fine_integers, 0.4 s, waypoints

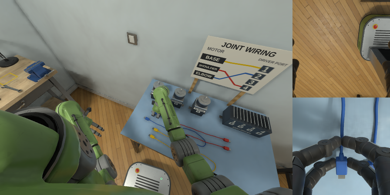R 501 43 38, 0 0 -100, -96 27 0, 0, tips 19 -6 144, 18 7 143, -18 14 146, -18 -14 145. L 254 432 85, 0 0 -100, 0 -100 0, 126, tips 18 74 147, 18 -74 147, -18 -74 147, -18 74 147. Base. Camera 104 22 779, 57 16 -81, 26 -96 0
50130,4282,3831,-19023,24984,11,0,1851,-594,14392,1842,717,14347,-1842,1354,14550,-1842,-1371,14545,25422,43250,8468,31389,-4,-33,12610,1843,7401,14657,1842,-7409,14653,-1842,-7409,14653,-1842,7409,14653,0,0,0

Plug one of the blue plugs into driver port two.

48830,-7182,6312,-15279,27434,66,0,1850,1565,13095,1842,-2349,12354,-1842,-2438,12151,-1842,2432,12145,25393,43181,8512,31412,-3,-9,12610,1843,7402,14656,1842,-7410,14652,-1842,-7410,14652,-1842,7410,14652,-34,-25,0
